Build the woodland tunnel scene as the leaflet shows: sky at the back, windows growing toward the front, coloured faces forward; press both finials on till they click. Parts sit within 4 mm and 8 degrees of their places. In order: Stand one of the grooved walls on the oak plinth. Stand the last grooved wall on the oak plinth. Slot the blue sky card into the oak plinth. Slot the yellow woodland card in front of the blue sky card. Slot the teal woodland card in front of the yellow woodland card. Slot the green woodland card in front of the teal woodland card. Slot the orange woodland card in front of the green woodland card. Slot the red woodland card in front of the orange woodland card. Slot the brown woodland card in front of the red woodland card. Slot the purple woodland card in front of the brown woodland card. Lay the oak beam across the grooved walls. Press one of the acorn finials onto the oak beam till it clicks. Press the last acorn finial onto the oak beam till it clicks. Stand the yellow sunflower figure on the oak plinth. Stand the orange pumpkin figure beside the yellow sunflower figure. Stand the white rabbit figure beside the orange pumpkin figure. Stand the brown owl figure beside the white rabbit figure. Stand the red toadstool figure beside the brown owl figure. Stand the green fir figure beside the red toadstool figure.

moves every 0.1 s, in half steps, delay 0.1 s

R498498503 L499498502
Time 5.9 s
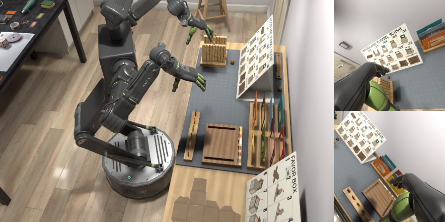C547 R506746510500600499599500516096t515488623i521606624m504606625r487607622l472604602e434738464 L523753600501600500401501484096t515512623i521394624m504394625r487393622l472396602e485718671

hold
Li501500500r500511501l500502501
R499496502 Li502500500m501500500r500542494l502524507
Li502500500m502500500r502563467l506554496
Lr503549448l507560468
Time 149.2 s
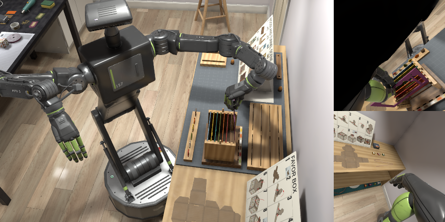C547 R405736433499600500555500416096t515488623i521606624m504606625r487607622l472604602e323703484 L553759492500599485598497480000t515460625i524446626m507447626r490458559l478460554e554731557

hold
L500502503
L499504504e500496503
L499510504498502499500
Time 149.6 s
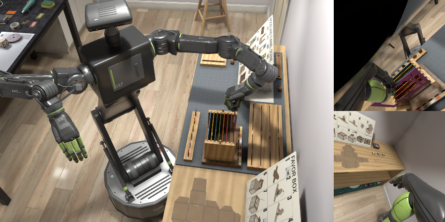C547 R405736433499600500555500416096t515488623i521606624m504606625r487607622l472604602e323703484 L554761492500599487597497476000t515460625i524446626m507447626r490458559l478460554e554731556

L499510504
L499508504500500500500
L501504506
L501502508
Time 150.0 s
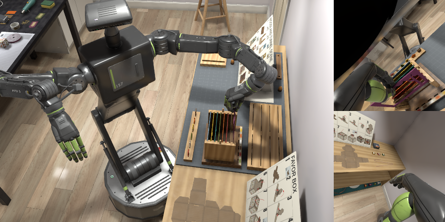C547 R405736433499600500555500416096t515488623i521606624m504606625r487607622l472604602e323703484 L554763493500599486597497476000t515460625i524446626m507447626r490458559l478460554e554732557

L501504506
L499506504
L499510502501500498500
L499510502
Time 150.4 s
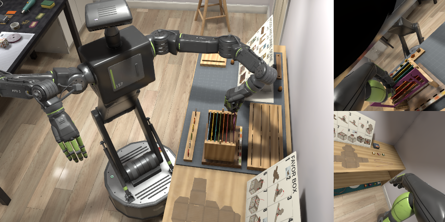C547 R405736433499600500555500416096t515488623i521606624m504606625r487607622l472604602e323703484 L554765493501599487597496476000t515460625i524446626m507447626r490458559l478460554e554733558

L498506499t500492497
hold
hold
hold
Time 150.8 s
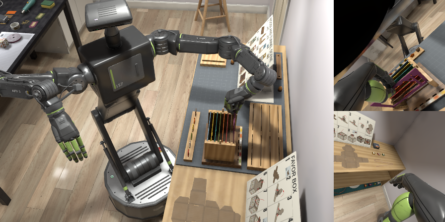C547 R405736433499600500555500416096t515488623i521606624m504606625r487607622l472604602e323703484 L554766493501599487597496476000t515460625i524446626m507447626r490458559l478460554e554733557

L504512498504500501500
L508526493507500500500
L507536490507500500500
L505540494506500499500
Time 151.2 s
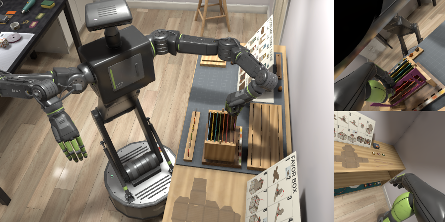C547 R405736433499600500555500416096t515488623i521606624m504606625r487607622l472604602e323703484 L555772491500600492597498476000t515460625i524446626m507447626r490458559l478460554e553735554

L503552500503500500500
L500562503
L500562503499500502500e500524500
L500554503e500520497
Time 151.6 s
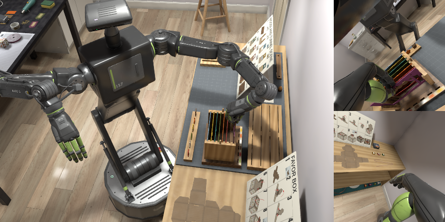C547 R405736433499600500555500416096t515488623i521606624m504606625r487607622l472604602e323703484 L555783491499600492597499476000t515460625i524446626m507447626r490458559l478460554e553740553

L499540502e499518494
L499530502500500500500t500494498i500502499m499503498e499510494
L502514501t500498500i500501500m500501500e498504496
L503502502t500501500i500499500m500499500
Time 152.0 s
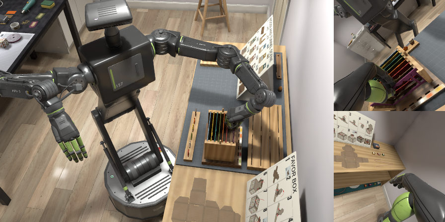C547 R405736433499600500555500416096t515488623i521606624m504606625r487607622l472604602e323703484 L556790491499600493597499476000t515460625i524445626m507447626r490458559l478460554e553743553

Lt500503500i500497500m500497500
Lt500505500i500495500m500495500
Lm500496500
Li500499500m500497500r500500502l500500502
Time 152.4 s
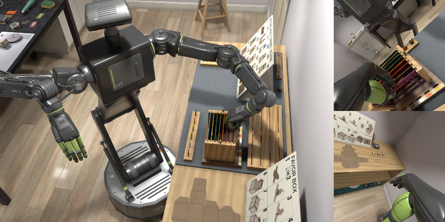C547 R405736433499600500555500416096t515488623i521606624m504606625r487607622l472604602e323703484 L556790491499600492597499476009t515465625i524441626m507442626r490458559l478460554e553742553

Lm500499499
L499498502
L499494502r500500502l500500502
L499470502r500502503l501501503
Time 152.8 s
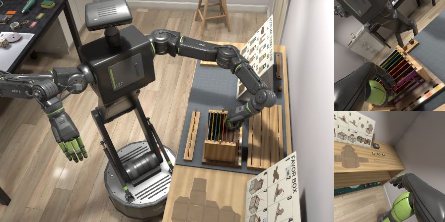C547 R405736433499600500555500416096t515488623i521606624m504606625r487607622l472604602e323703484 L556789491499600493597499476009t515465625i524442626m507441625r490459562l478460556e553742553

L502440504t500500499r500502503
L508408509499494502500r500501503l501501502
L517388518498486503500
L535382533492472504500l500500501e512452534
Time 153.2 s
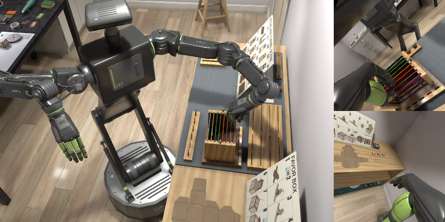C547 R405736433499600500555500416096t515488623i521606624m504606625r487607622l472604602e323703484 L559769493498600491598500483009t515465624i524442626m507441625r490460565l479461559e553736554

L554392548488458506500e515454561
L572416564484446505500
L586440576482436504500r500500501
L589468581479430502500
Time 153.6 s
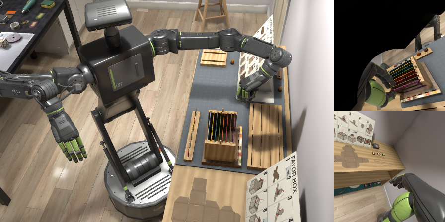C547 R405736433499600500555500416096t515488623i521606624m504606625r487607622l472604602e323703484 L575753506502598478597504525009t515465624i524442626m507441625r490460566l479461559e557730571

L591484582478426499500t500499500
L591494582479426494500
L589498581479426492500
L586500579480428490500
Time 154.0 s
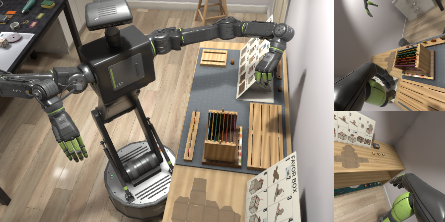C547 R405736434499600500555500416096t515488623i521606624m504606625r487607622l472604602e323703484 L593752521518594469574508566008t515464624i524442626m507441625r490460566l479461559e555733597

L586498579482428487500
L582498574486430485500
L576500569488434483500
L561498553491448486500
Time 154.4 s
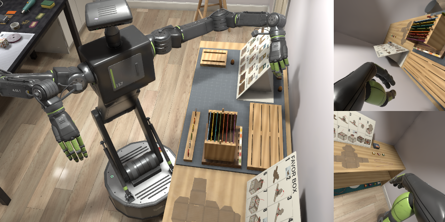C547 R405736434499600500555500416096t515488623i521606624m504606625r487607622l472604602e323703483 L612752537542587475533512594008t515464624i524442626m507441625r490460566l479461559e548735616

L543498537494464488500
L520500517498482493500
hold
L498498499
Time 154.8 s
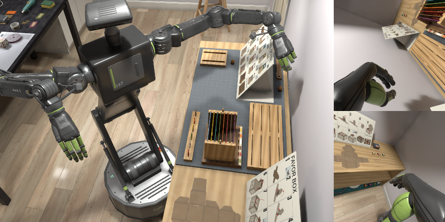C547 R405736434499600500555500416096t515488623i521606624m504606625r487607622l472604602e323703483 L618753542550584480517513598008t515464624i524442626m507441625r490460566l479461559e546735620

hold
hold
B497504501
B491510503
B484518506
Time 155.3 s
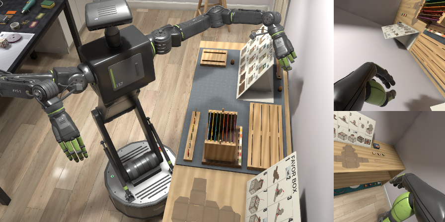C547 R407736435499600500555501417096t515488623i521606624m504606625r487607622l472604602e324703485 L618752545550584481517512598008t515464624i524442626m507441625r490460566l479461559e546735623

B478526509
B472533511
B467538512
B463543514
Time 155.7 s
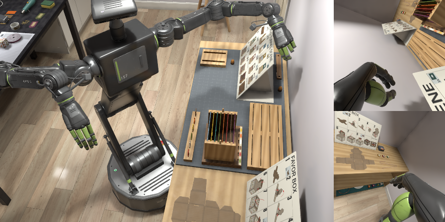C547 R415736452499600500558500418096t515488623i521606624m504606625r487607622l472604602e331703499 L623752568551584482514513598008t515464624i524442626m507441625r490460566l479461559e549734644

B460546516
B457549517
B455551517
B454553518
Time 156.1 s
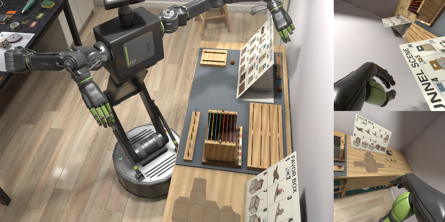C547 R427736478499600500562500421096t515488623i521606624m504606625r487607622l472604602e341703521 L630752603551584484509513599008t515464624i524442626m507441625r490460566l479461559e552735676

B455552518
B456550517
B459547515
B461545515
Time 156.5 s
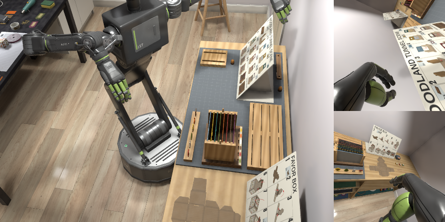C547 R439735507499600499565500424096t515488623i521606624m504606625r487607622l472604602e351703545 L635753643552584487504513599008t515464624i524442626m507441625r490460566l479461559e553735710

B465540514
B470535512
B476528509
B481522507
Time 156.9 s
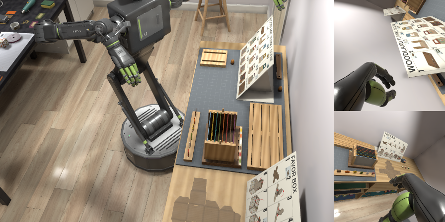C547 R447735527499600499568500427096t515488623i521606624m504606625r487607622l472604602e357703561 L637752670552584488500513599008t515464624i524442626m507441625r490460566l479461559e553735734

B487515505
B494507502
hold
hold
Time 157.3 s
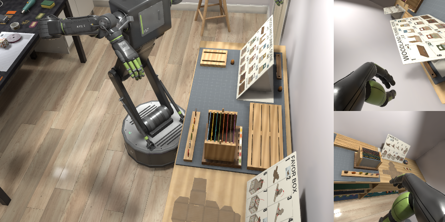C547 R448735532499600499569500427096t515488623i521606624m504606625r487607622l472604602e358704566 L638752677553584489500513599008t515464624i524442626m507441625r490460566l479461559e553735740

hold
hold
hold
hold
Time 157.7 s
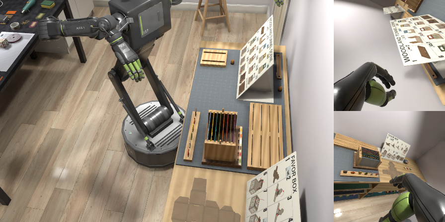C547 R448736531499600499569500427096t515488623i521606624m504606625r487607622l472604602e359703566 L638753675553584489500513599008t515464624i524442626m507441625r490460566l479461559e553735740

hold
hold
L500498497
L504506498t500507500i500494500m500494500
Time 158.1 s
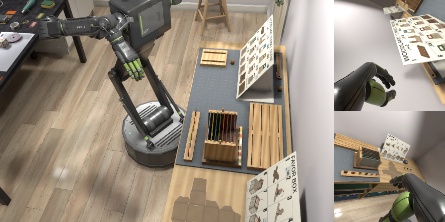C547 R448736531499600499569500427096t515488623i521606624m504606625r487607622l472604602e359703566 L638753676553584489500513599008t515464624i524442626m507441625r490460566l479461559e553735740

L510542500t500518500i500484500m500483500
L514582501i500483500
L517604500
L518608499
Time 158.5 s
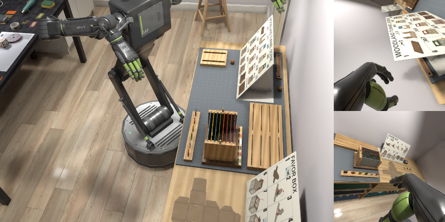C547 R448736531499600499569500427096t515488623i521606624m504606625r487607622l472604602e358703566 L641768675552585489500513599041t515481624i524425626m507425625r490460566l479461559e553735740

L517610498500500500500
L516610499
L517610500
L517610500
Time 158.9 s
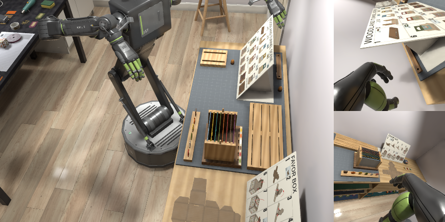C547 R448736531499600499569500427096t515488623i521606624m504606625r487607622l472604602e358703566 L646795675552585488500514599043t515482624i524423626m507424625r490460566l479461559e557739735

L516602499
L514590498
L511570498
L506550499
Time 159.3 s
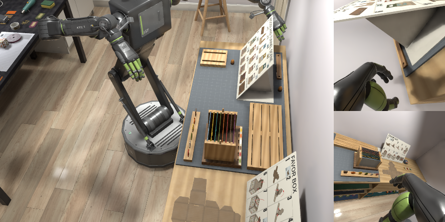C547 R448736531499600499569500427096t515488623i521606624m504606625r487607622l472604602e358703566 L649812674552585488500514599043t515482624i524423626m507424625r490460566l479461559e562746727

L500524500
hold
hold
hold
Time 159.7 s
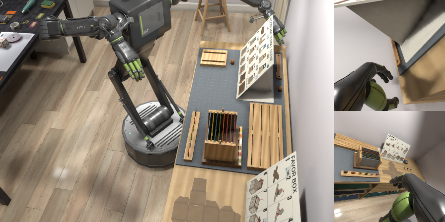C547 R448736531499600499569500427096t515488623i521606624m504606625r487607622l472604602e359703566 L650816674552585488500514599043t515482624i524423626m507424625r490460566l479461559e562748726

hold
hold
L498496499
L500496497
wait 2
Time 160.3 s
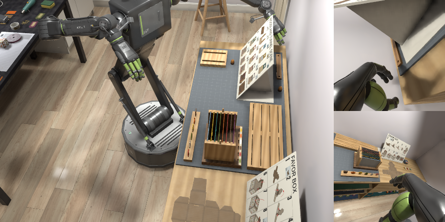C547 R448736531499600499569500427096t515488623i521606624m504606625r487607622l472604602e359703566 L650816674552585488500514599043t515482624i524423626m507424625r490460566l479461559e562748725

L497496500
hold
L493496490500500503500
L486496472
L481498456501500506500e500508497
L478500449500498507500e502508494
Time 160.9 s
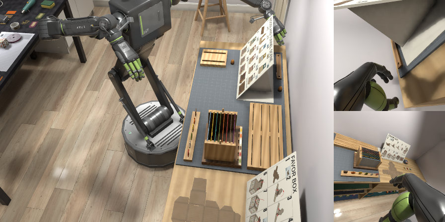C547 R448736531499600499569500427096t515488623i521606624m504606625r487607622l472604602e359703566 L648816670550586488500514599043t515482624i524423626m507424625r490460566l479461559e562748725

L478502449500498507500e506500489
L481498451
L485498466500500503500
L491498486
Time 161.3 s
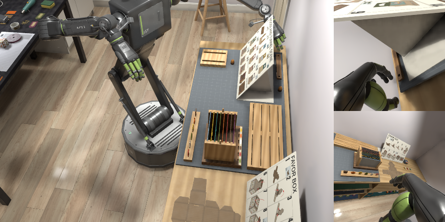C547 R448736531499600499569500427096t515488623i521606624m504606625r487607622l472604602e359703566 L644816659546588489498513599043t515482624i524423626m507424625r490460566l479461559e563748723

L497496498
hold
hold
L502512497498500499500
L508526493
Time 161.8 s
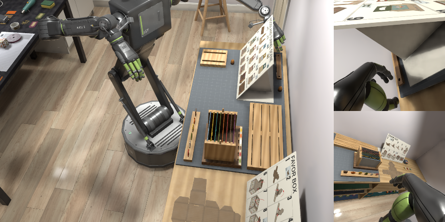C547 R448736531499600499569500427096t515488623i521606624m504606625r487607622l472604602e359703566 L644816658546588489498514599043t515482624i524423626m507424625r490460566l479461559e564749722

L508530493498498499500
L505524494
L502518497
L499512502
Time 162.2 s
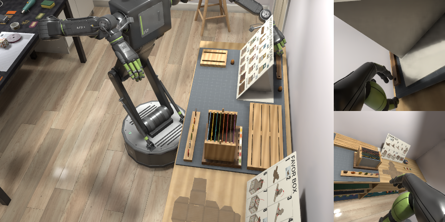C547 R448736531499600499569500427096t515488623i521606624m504606625r487607622l472604602e359703566 L646823656547588488497515599043t515482624i524424626m507424625r490460566l479461559e565753719

L498510503
L499510504
L501510518i501501500e494512505
L505508536e492514511
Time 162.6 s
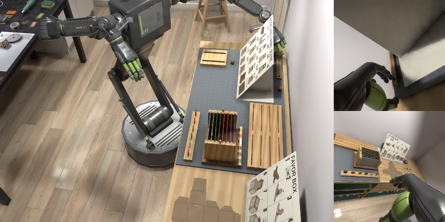C547 R448736531499600499569500427096t515488623i521606624m504606625r487607622l472604602e358703566 L646823657547587487497516599044t515482624i523422626m507424625r490460566l479461559e564755719

L510508550e492512511
L511508556i500507499e493510510
L510508557i500508499e491510508
L509506554e492510507
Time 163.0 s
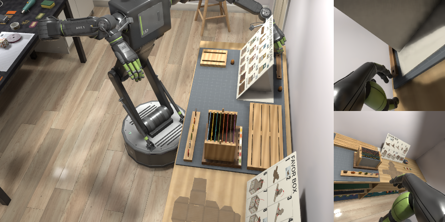C547 R448736531499600499569500427096t515488623i521606624m504606625r487607622l472604602e359703566 L648824668547588488497515599043t515482624i524425625m507424625r490460566l479461559e562757721

L509498549i500500501e494510505
L507496548i500498501e495510504
L505496546
L506496539
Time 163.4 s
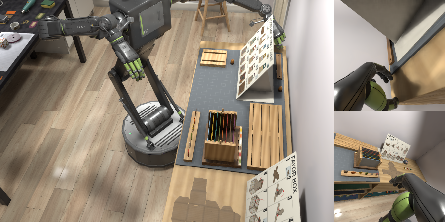C547 R448736531499600499569500427096t515488623i521606624m504606625r487607622l472604602e359703566 L650824677547588488497515599043t515482624i524424626m507424625r490460566l479461559e561759722

L504496525
L501496508
L499486502
L498474499
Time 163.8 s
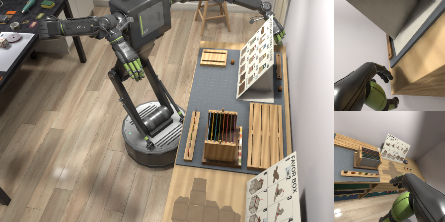C547 R448736531499600499569500427096t515488623i521606624m504606625r487607622l472604602e358703566 L651824681547588488497515599043t515482624i524424626m507424625r490460566l479461559e561759722

L497466500
L497470500
L499480502
hold
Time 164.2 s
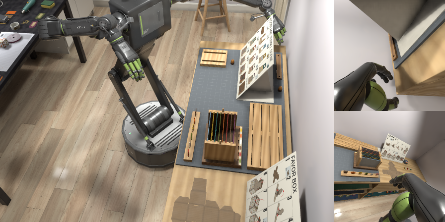C547 R448736531499600499569500427096t515488623i521606624m504606625r487607622l472604602e358703566 L651818681547588488497515599043t515482624i524424626m507424625r490460566l479461559e561756725

hold
hold
L491498478
L486500455
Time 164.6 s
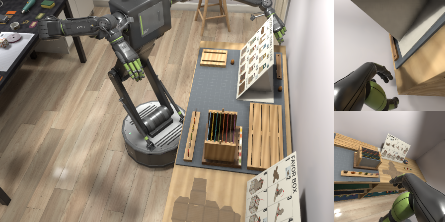C547 R448736531499600499569500427096t515488623i521606624m504606625r487607622l472604602e359703566 L650818680547588488497515599043t515482624i524424626m507424625r490460566l479461559e561756725

L483502442
L484500438
L485502444
L487504450
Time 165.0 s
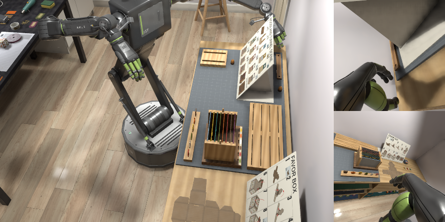C547 R448736531499600499569500427096t515488623i521606624m504606625r487607622l472604602e358703566 L647820666547588489497514599043t515482624i524424626m507424625r490460566l479461559e561756724

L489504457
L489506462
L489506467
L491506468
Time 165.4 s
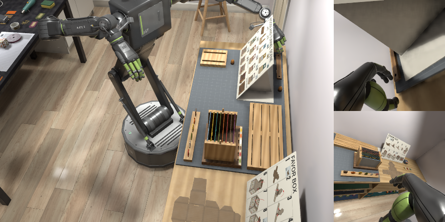C547 R448736531499600499569500427096t515488623i521606624m504606625r487607622l472604602e359703566 L646821659547588489497514599043t515482624i524424626m507424625r490460566l479461559e562758721

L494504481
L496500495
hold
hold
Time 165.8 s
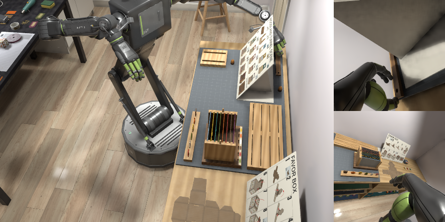C547 R448736531499600499569500427096t515488623i521606624m504606625r487607622l472604602e358703566 L645822656547588489497514599043t515482624i524424626m507424625r490460566l479461559e562758720

hold
hold
L498496489
L498496476e507496488
L498500476
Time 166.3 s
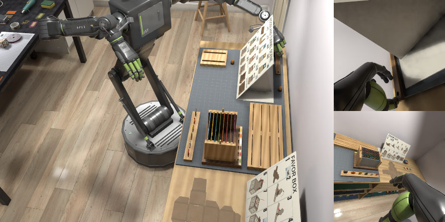C547 R448736531499600499569500427096t515488623i521606624m504606625r487607622l472604602e358703566 L645822655547588489497514599043t515483624i524424626m507424625r490460566l479461559e563758719

L499502484
L498506493
L498508499
L497508500
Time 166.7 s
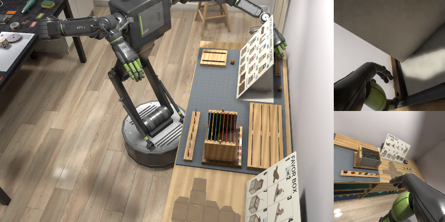C547 R448736531499600499569500427096t515488623i521606624m504606625r487607622l472604602e359703566 L645822652547588489497514599044t514484624i524424626m507424625r490460566l479461559e564759717

L498508503500500500500
L501508516t502499501
L506508529
L507506540t503501501i500501499
